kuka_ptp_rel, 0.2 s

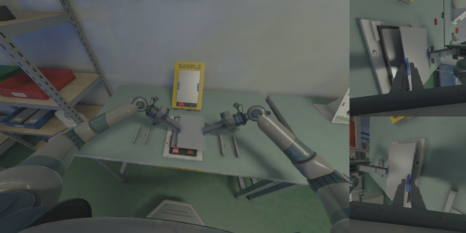R joints 36 43 -40 108 -88 72 42, 546 -121 72, 0 75 -66, 0 -66 -75, 15. L joints 46 39 -55 109 -91 62 51, 547 39 71, 0 -76 -66, 0 -66 76, 15. Torso joints 750. Base. Camera 135 10 624, 67 8 -74, 12 -99 0

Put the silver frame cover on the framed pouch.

R: PTP_REL {A1 1.15, A2 -2.37, A3 -1.36, A4 -0.44, A5 -1.95, A6 -0.23, A7 1.89}
R: GRIP(13.4)
L: PTP_REL {A1 -0.41, A2 1.85, A3 1.04, A4 -1.08, A5 2.47, A6 0.56, A7 -3.08}
L: GRIP(13.3)
